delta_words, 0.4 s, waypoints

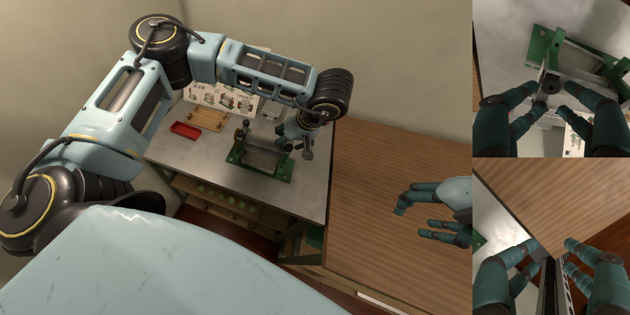R 384 347 81, 0 100 0, 52 0 -86, 32, tips 19 -24 131, 19 24 131, -19 24 131, -19 -25 131. L 166 383 318, 0 95 32, -100 0 2, 32, tips 19 24 131, 19 -24 131, -19 -17 129, -19 17 129. Base. Head 29 56. Camera 562, 0 83 56, 100 0 0

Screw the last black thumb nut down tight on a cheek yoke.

R right 0 close 1t500499500i500500500m500501500r500499499 L left 14 up 3 near 7 ccw 54 close 2t500499500i500501500m500495502r500506502 B500500500 E500500
